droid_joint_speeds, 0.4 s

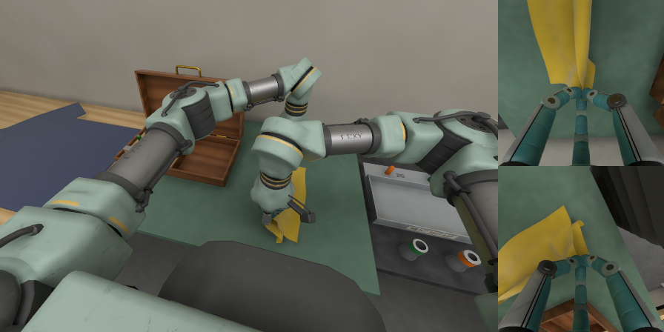R joints 90 9 -90 119 -125 109 139, 340 30 940, -1 0 -100, -44 90 0, 0, tips 0 -6 146, 5 2 147, -10 5 146. L joints 87 6 -82 63 -135 116 134, 591 14 939, 0 0 -100, -45 89 0, 1, tips 0 10 147, 8 -3 149, -7 -3 149. Torso joints 353. Base. Head 15 48. Camera 103 20 1386, 64 17 -75, 25 -97 0

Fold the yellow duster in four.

[-0.21, -0.35, -0.18, -0.44, -0.18, -0.14, 0.00, 0.97, 0.000, 0.000, 0.000, 0.000, 0.000, 0.000, 0.000, 0.000, 0.000, -0.25, 0.29, 0.06, 0.16, -0.12, -0.15, -0.07, 0.91, 0.000, 0.000, 0.000, 0.000, 0.000, 0.000, 0.000, 0.000, 0.000, 0.002, 0.000, 0.000, 0.000, 0.00, 0.00]
